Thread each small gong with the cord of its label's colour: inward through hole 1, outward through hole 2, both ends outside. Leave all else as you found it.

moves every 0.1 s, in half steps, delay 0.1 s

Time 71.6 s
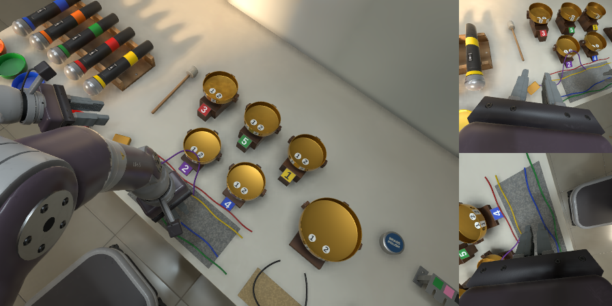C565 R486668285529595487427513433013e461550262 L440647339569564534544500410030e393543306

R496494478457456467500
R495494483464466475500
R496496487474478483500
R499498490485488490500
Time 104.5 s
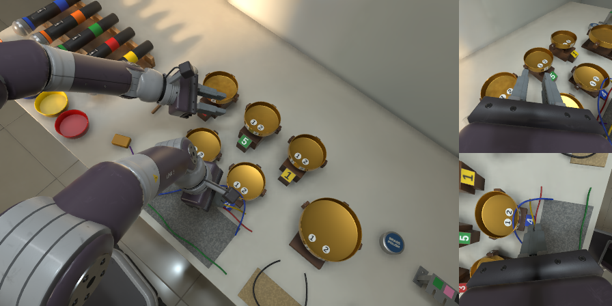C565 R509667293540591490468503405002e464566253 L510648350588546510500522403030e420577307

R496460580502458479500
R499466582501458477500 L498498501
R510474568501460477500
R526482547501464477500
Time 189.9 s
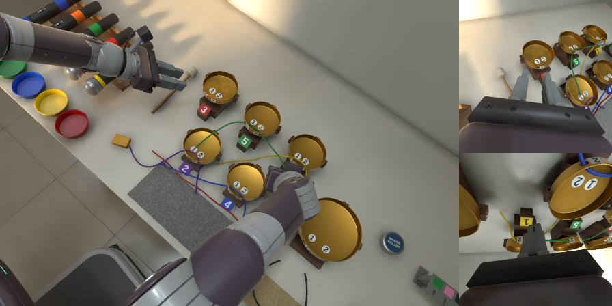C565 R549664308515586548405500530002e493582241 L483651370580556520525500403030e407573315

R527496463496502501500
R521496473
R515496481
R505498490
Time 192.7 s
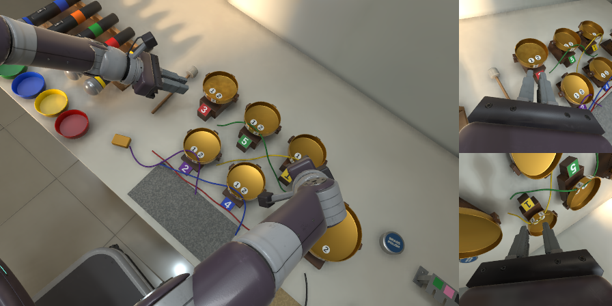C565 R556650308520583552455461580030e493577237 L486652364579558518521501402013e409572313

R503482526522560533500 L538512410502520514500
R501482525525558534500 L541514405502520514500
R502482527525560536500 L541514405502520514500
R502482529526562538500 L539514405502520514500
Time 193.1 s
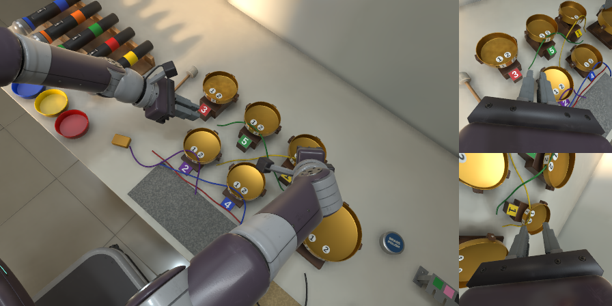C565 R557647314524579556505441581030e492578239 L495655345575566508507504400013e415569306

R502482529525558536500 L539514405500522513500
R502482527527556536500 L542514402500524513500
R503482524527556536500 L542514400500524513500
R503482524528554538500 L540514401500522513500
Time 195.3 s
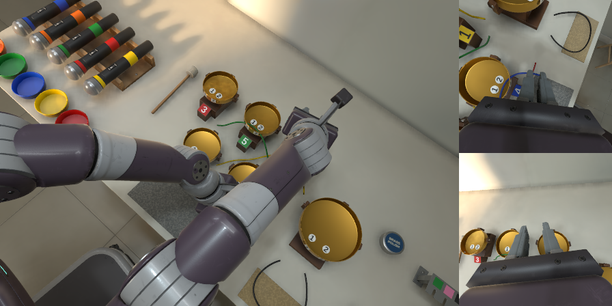C565 R560635335537564567588500452030e490588247 L522665283551583476458500409013e439576280

hold
hold
L503500497501498502500
L512504492502494506500
L527510486505488511500
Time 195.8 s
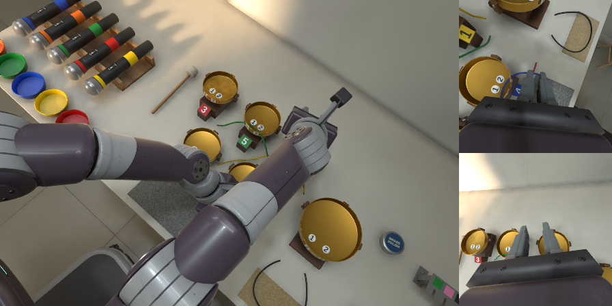C565 R560635335537564567588500452030e490588247 L522666283550583477459500409013e440577280

R497498497 L536516481506482515500
L535526484506482513500
L528534488505486509500
L515540494504492505500
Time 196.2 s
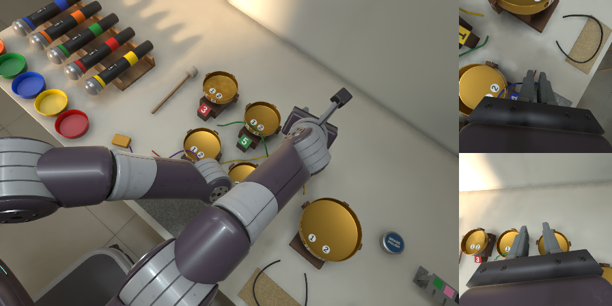C565 R560635335537564567588500452030e490588247 L529670280544588485468499405013e444585276

L505544496
L501536498
L501526498
L501514498
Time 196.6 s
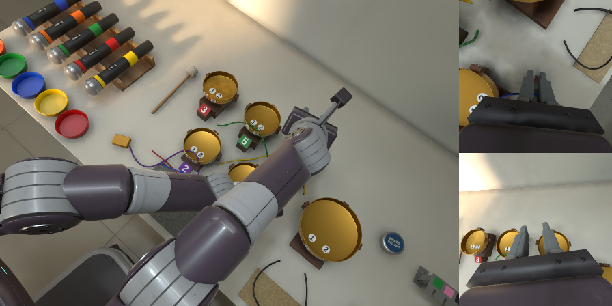C565 R560635335537564567588500452030e490588247 L532679279542590488472500404013e447594274

L500506500
L498504501
hold
hold
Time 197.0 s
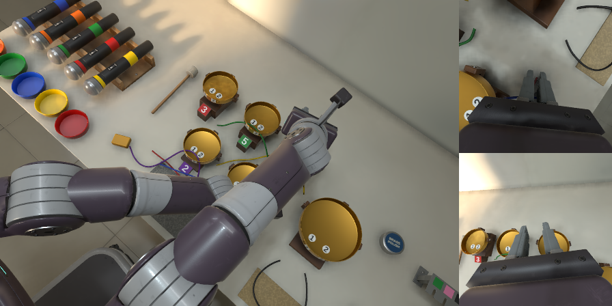C565 R560635335537564567588500452030e490588247 L532681279543590488472500404013e448596274

L498504501500500500487
hold
L498504499
hold
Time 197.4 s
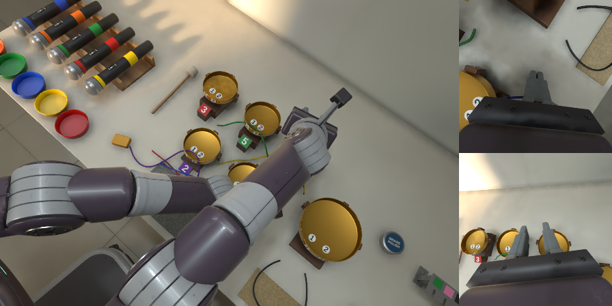C565 R560635335537564567588500452030e490588247 L532681279543590488472500404002e448596274

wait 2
L494500495
L488498489499502502500
L479494479499512502500
L471490471501522502500
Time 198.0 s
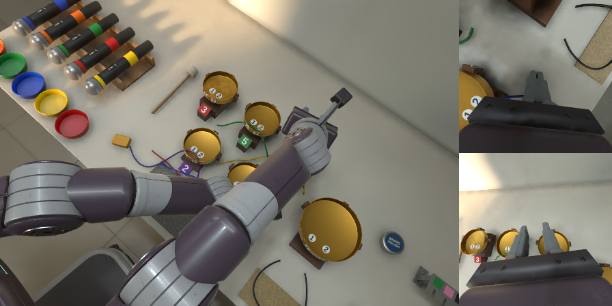C565 R560635335537564567588500452030e490588247 L531680277541590486468500405002e447594274

L468490468501532502500
L468492468498536501500
L469500472498532501500
L472504477498524501500
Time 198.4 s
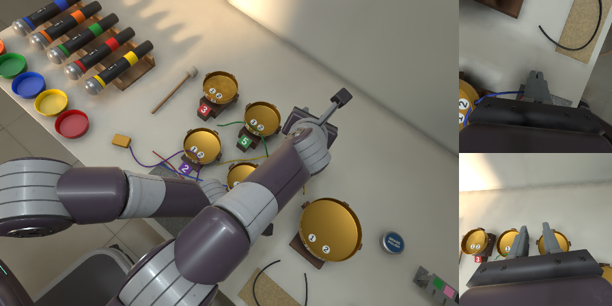C565 R560635335537564567588500452030e490588247 L524680270537590477447500415002e446589273

L480506483498514501500
L489504491
L495502497
L496500499500500500511
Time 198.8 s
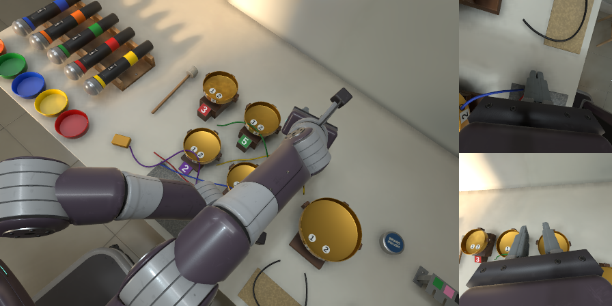C565 R560635335537564567588500452030e490588247 L522681268535590474442499419002e446589273

hold
hold
hold
hold
L496492501
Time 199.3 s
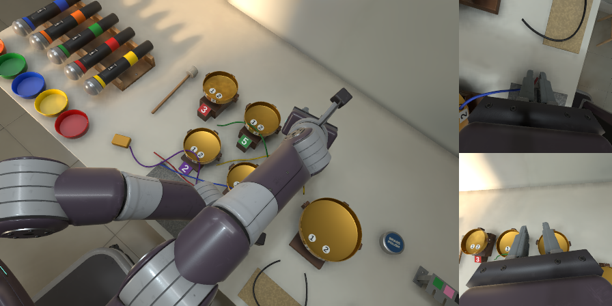C565 R560635335537564567588500452030e490588247 L522681267535590474442499419013e446588273

L497482503
L495470504499500498500
L490462507
L480462518496502495500
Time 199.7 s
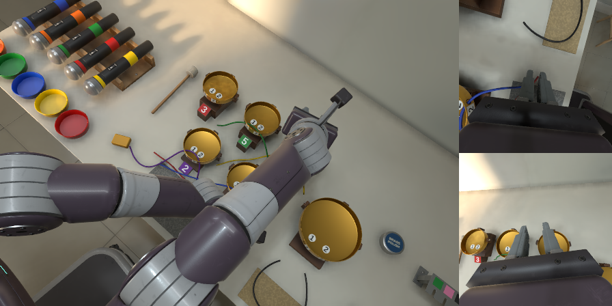C565 R560635335537564567588500452030e490588247 L521677268535590474442500419013e445586273

L470468532493504492500
L462478542491506490500
L460484547488506489500
R496498499 L456486550488508487500
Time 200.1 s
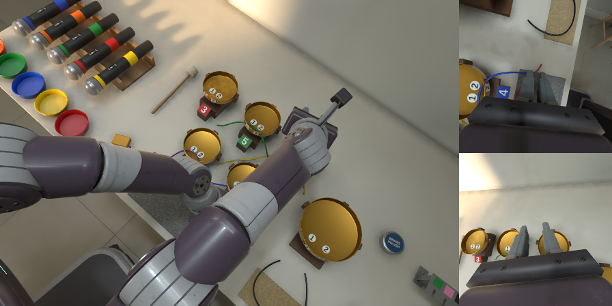C565 R560635335537564567588500452030e490588247 L515671276540586468439499421013e440578278

L455484553487508485500
L456486550489506484500
L462488547490506486500
L471490536493506492500
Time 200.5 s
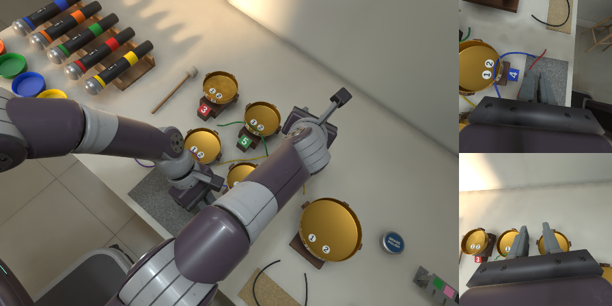C565 R560635335537564567588500452030e490588247 L506668287548578459435500424013e434575288

L480492523494504495500
L488494510
L494498502499500498500
hold
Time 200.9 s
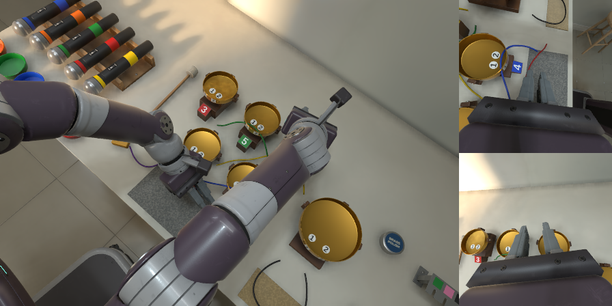C565 R560635335537564567588500452030e490588247 L502667291549575455433499425013e431575293

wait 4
L499500498
hold
hold
hold
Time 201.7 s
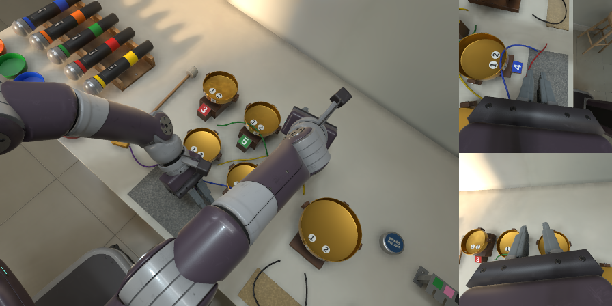C565 R560635335537564567588500452030e490588247 L503667291550574455434500425013e431575293

L505502494
L514510490
L528524483500498500500
L541534477500496500500
L541534477
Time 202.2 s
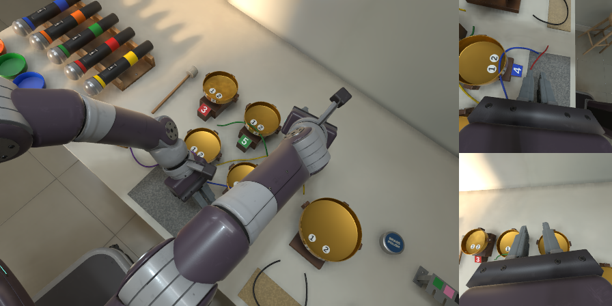C565 R560635335537564567588500452030e490588247 L506670289550575456434499425013e434578292

L532530482
L521524487501498498500
L512520490
L505514494500498500500
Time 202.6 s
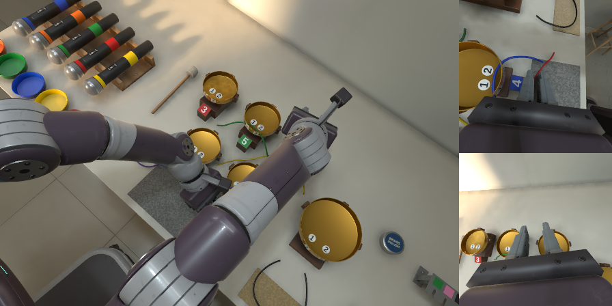C565 R560635335537564567588500452030e490588247 L514677285550575456435500424013e438586290

L499508498500498500500
hold
L498500499500500500487
L498500499500500500500
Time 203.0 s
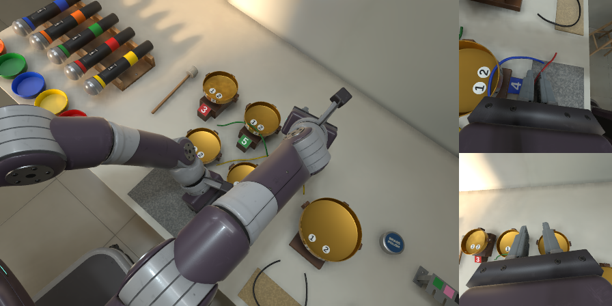C565 R560635335537564567588500452030e490588247 L515679285551574457435500424013e439588290

hold
L498500499
hold
hold
L495492504500498500500
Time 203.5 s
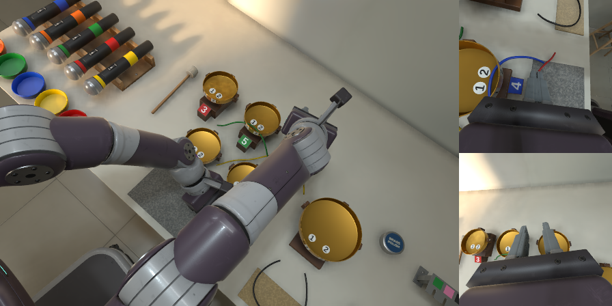C565 R560635335537564567588500452030e490588247 L515679285551574457435500424001e439588290

L489484512500494500500
L484468523502490499500
L479454533502488501500
L474444541502484501500
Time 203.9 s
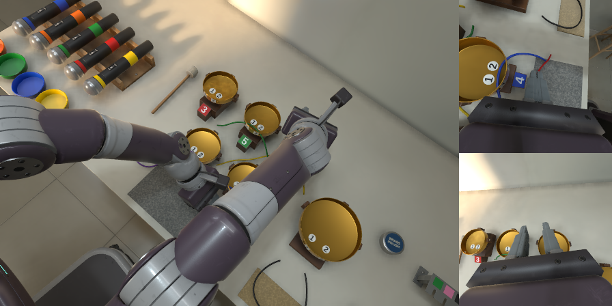C565 R560635335537564567588500452030e490588247 L512673290554575461441501419001e436581291

L472442546502482499500
L467446551502480499500
L464454556502476499500
L460464568504470499500
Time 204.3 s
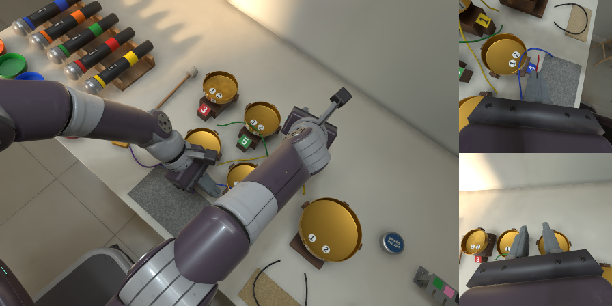C565 R560635335537564567588500452030e490588247 L506663299559575470452502412001e430572292

L454474578503464497500
Re502506501 L448480586503460495500e463470521
L444480594505458494500
L444480594504458493500
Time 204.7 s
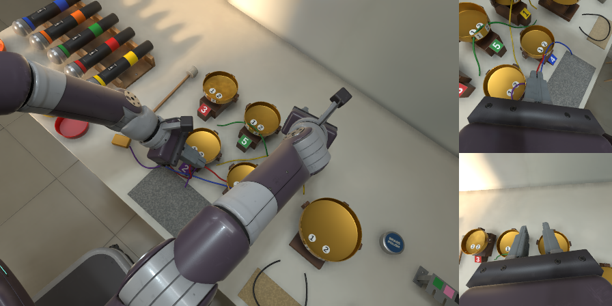C565 R560635335537564567588500452030e490588247 L496658317567573488478505403001e421564296

L447482589502458491500
L446484587501460489500
L450484586503460489500
L454488584502460487500
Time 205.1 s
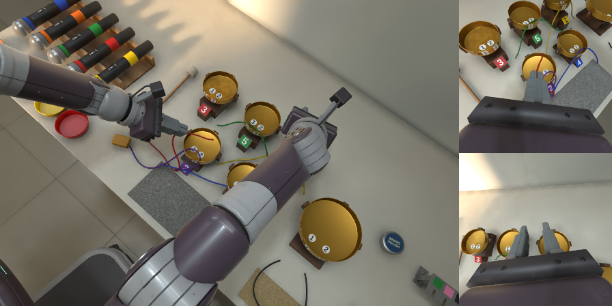C565 R560635335537564567588500452030e490588247 L485654336573568510508506401001e412561299

L457496581501458483500
R491502498498494494500 L463502580503458480500
R481506499495484489500 L466508577503460480500
R469512501491472482500 L475514566501466483500
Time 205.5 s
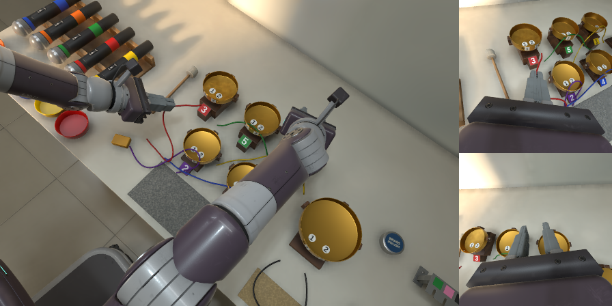C565 R558636336536564568590496457030e490586247 L476655356574557535541503409001e406566304

R461514503489462478500 L485518548502474485500
R465514502492466481500 L494516529502484491500
R475508499496478487500 L501512512
R487504498498490492500
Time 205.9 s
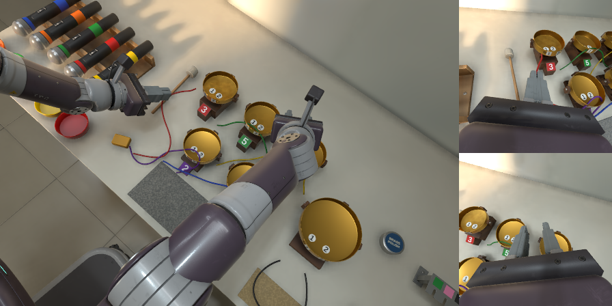C565 R552639337529564571596482477030e489584247 L474658363573552545552499415001e407571306

hold
hold
hold
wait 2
R499498496
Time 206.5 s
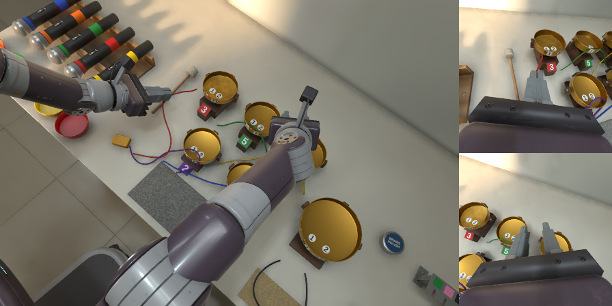C565 R551639337528564571596480480030e488583246 L474659364573552545553500415001e407572306

R501498496
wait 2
L499498498
L501498498
L503498495
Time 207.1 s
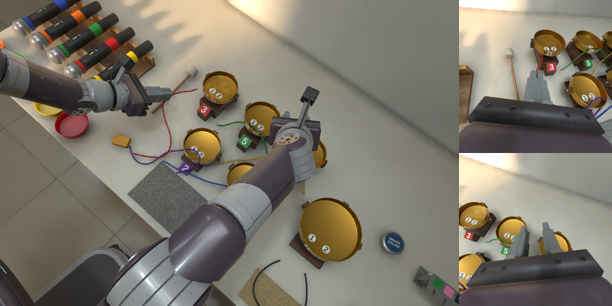C565 R551639336528564571596480480030e488583246 L475659364573552545553500415001e408572306

L507500494
L508502493
L508502493
hold
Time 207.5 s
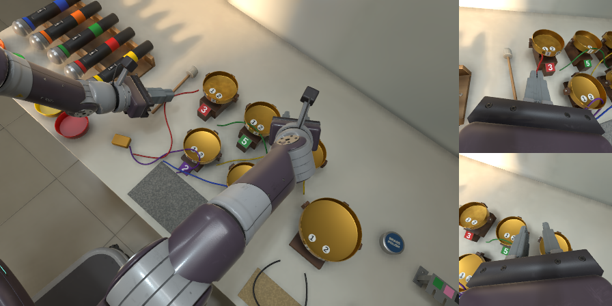C565 R551639336528564571596480480030e488583246 L476659363573552545553500415001e408572306

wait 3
L499498498
hold
hold
L502498499
L507500502
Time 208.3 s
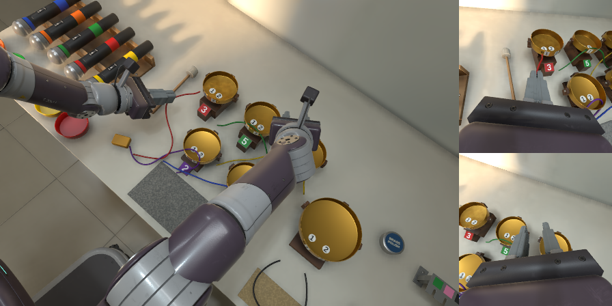C565 R551639336528564571596480480030e488583246 L477659362573552545553500415001e409572306

L509500504
L509500504
L510502505
L514502506
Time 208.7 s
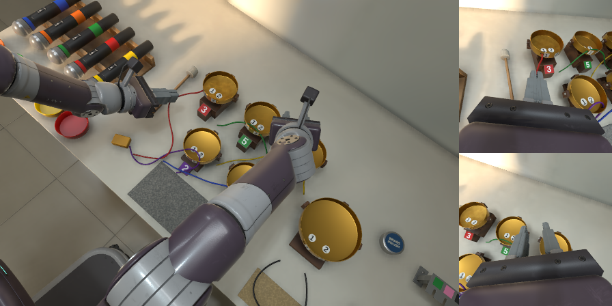C565 R551639336528564571596480480030e488583246 L479660363573552545553500415001e410573306

L517502508
L521502508
L524502510
L519502507
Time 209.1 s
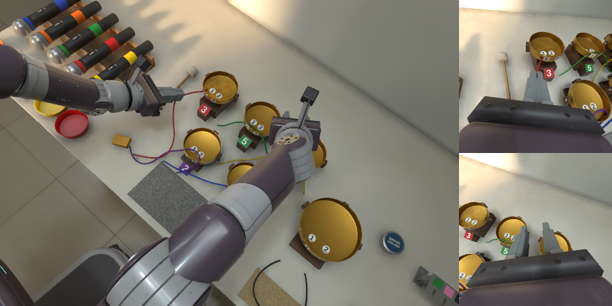C565 R551639336529564571596480480030e488583246 L483661365573552545553500415001e412576307

L511500503
L504496501
hold
hold
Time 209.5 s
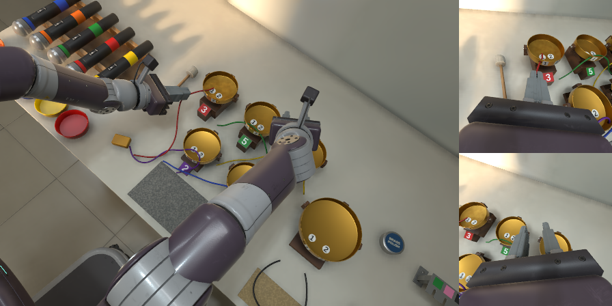C565 R551639336528564571596480480030e488583246 L486661367573552545553500415001e414578308

hold
L504500501
L509500504
L516500506
L523498508
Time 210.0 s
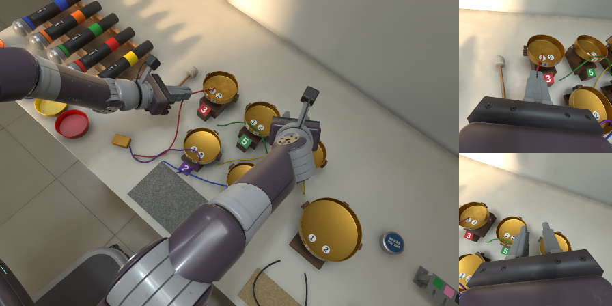C565 R551639336528564571596480480030e488583246 L488662367573552545553500415001e415579308

L525498507
L525496507
L521496506
L518494505
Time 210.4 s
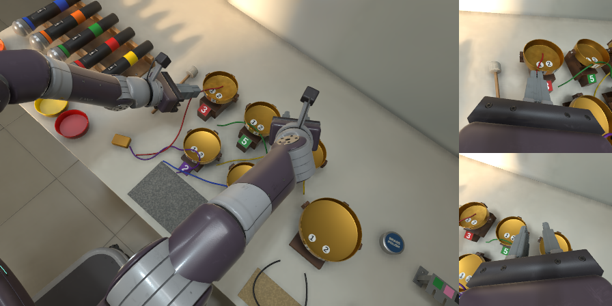C565 R551639336529564571596480480030e488583246 L494662370573552545552500415001e418582309

L514496504
L509496502
hold
L500496500502500499512
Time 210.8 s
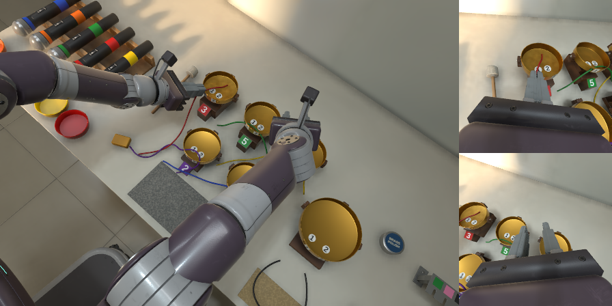C565 R551639336528564571596480480030e488583246 L496661371573552545553500415001e419583309

hold
hold
hold
hold
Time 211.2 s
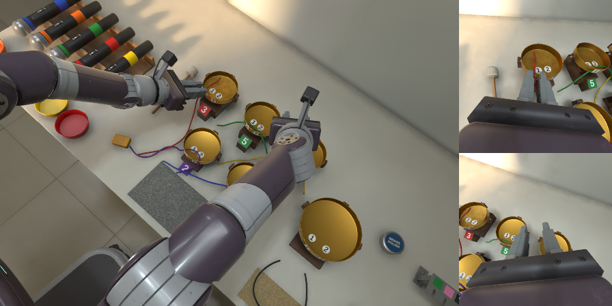C565 R551639336528564571596480480030e488583246 L496661371573552545553500415013e419583309

Re504506501 Le497510497
Re503506503 Le491520490
Re503506503 Le485528486
Re501506504 Le485532484
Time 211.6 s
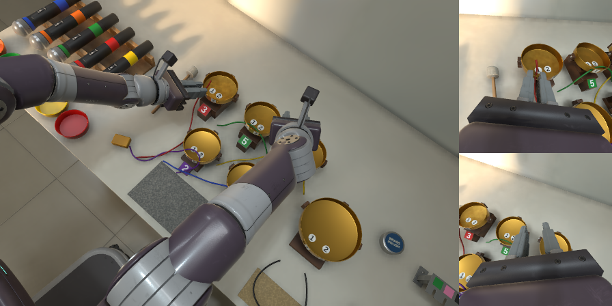C565 R551639336528564571596480480030e488583246 L496661371573552545553500415013e417586307

Re501504502 Le485532486
Re501504502 Le488532487
Re499504502 Le488532487
Re500504500 L499498498e488532489
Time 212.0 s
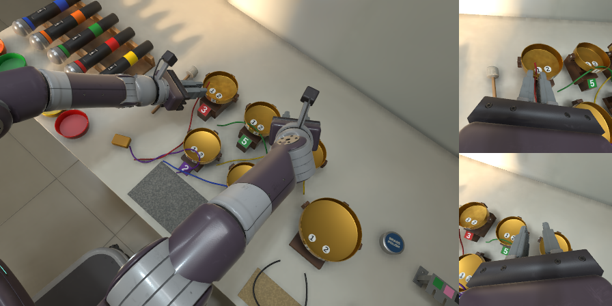C565 R551639336528564571596480480030e488583246 L496661371573552545553500415013e414591304

Re502506501 Le491530490
Re502506501 Le491528492
Re504506501 Le493526492
Re503506503 Le494526493
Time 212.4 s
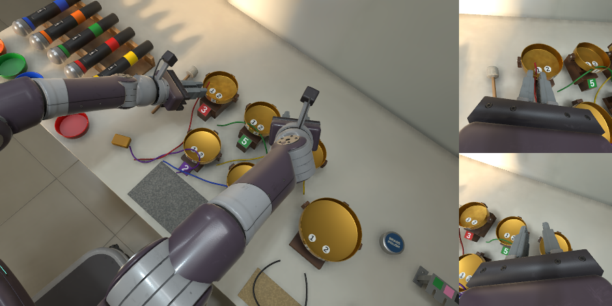C565 R551639336528564571596480480030e488583246 L496661371573552545553500415013e411597301

Re501506504 Le494526493
Re501504502 Le494524495
L498494499
L498488499
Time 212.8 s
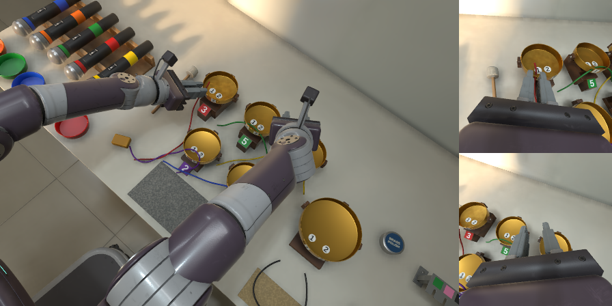C565 R551639336528564571596480480030e488583246 L496661371573552545553500415013e410602299

L497476497e498490499
L494466495
L497466497498500507500
L502470499494502516500
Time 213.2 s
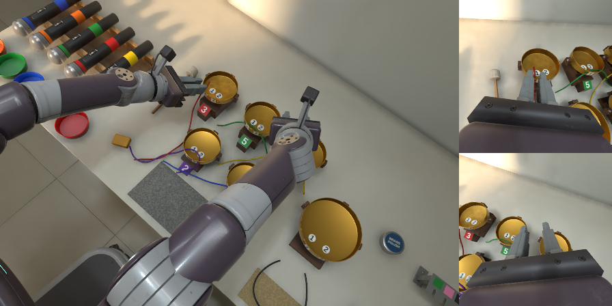C565 R551639336528564571596480480030e488583246 L496656370572552545553500415013e409599298

L506480500492502523500
L506490500492502523500
L506496498494504523500
Re503506503 L504496499494504523500e539452526
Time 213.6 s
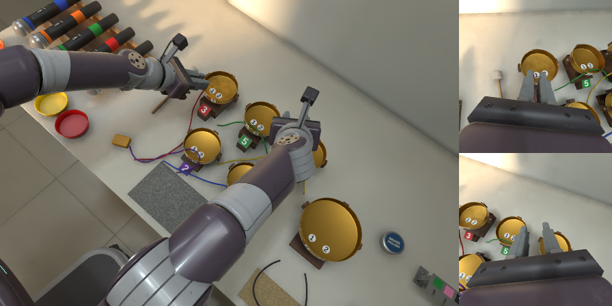C565 R552639336529564571596480480030e488583246 L498653371564565541551504414013e416582304

L506496498492504523500
L508496500491504528500
L507496502491504532500
L506492505493504527500
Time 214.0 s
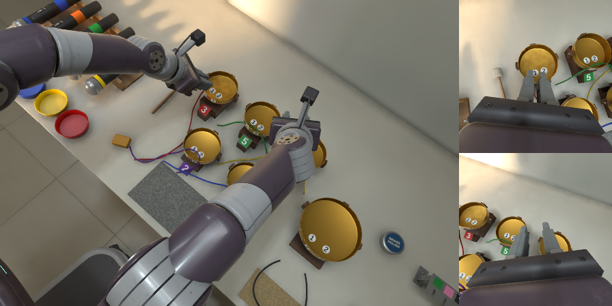C565 R551639336529564571596480480030e488583246 L499654371551579534546508412013e423576308

L503492503495502518500
L501494502496500509500
hold
hold
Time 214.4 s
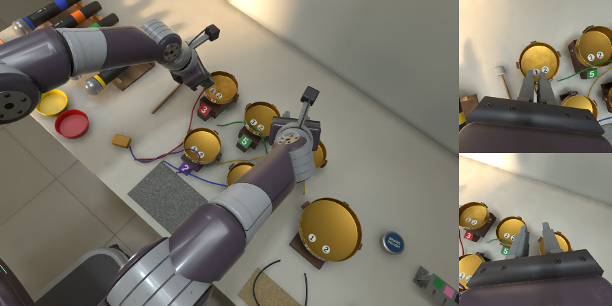C565 R551639336528564571596480480030e488583246 L500653372541586530544510411013e427582310

hold
L498500499500498492500
L496502501497496482500
L495502504493492469500
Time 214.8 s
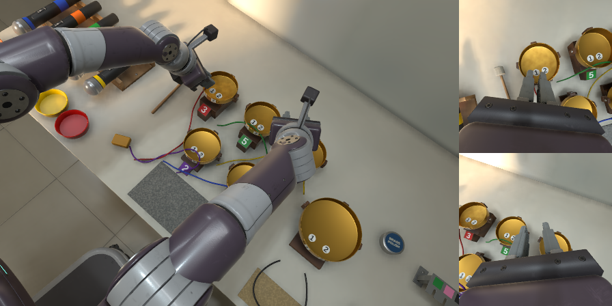C565 R552639336528564571596480480030e488583246 L500653372544584530545508411013e426582310

L494502508491490461500
L497506511492490467500
L501512512493492477500
L506516507
